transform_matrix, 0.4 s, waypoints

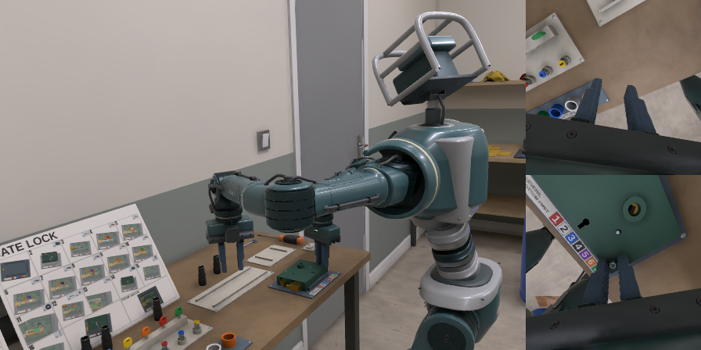R 335 42 41, 1 1 -100, 95 -33 0, 14. L 399 387 147, 1 -1 -100, -64 -77 0, 30. Base. Camera -288 1181 595, 58 -79 -21, -81 -58 -5
right matrix: 0.326 0.945 0.008 0.335 0.945 -0.326 0.013 0.042 0.015 0.004 -1.000 0.041; gripper: 0.014
left matrix: 0.772 -0.636 0.007 0.399 -0.636 -0.772 -0.006 0.387 0.009 0.001 -1.000 0.147; gripper: 0.030
base: 0.000 0.000 0.000

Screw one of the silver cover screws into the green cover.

right matrix: -0.590 0.807 0.008 0.336 0.807 0.590 0.011 0.041 0.004 0.013 -1.000 0.042
left matrix: 0.772 -0.636 0.007 0.399 -0.636 -0.772 -0.006 0.388 0.009 0.001 -1.000 0.147
base: -0.001 0.000 0.000
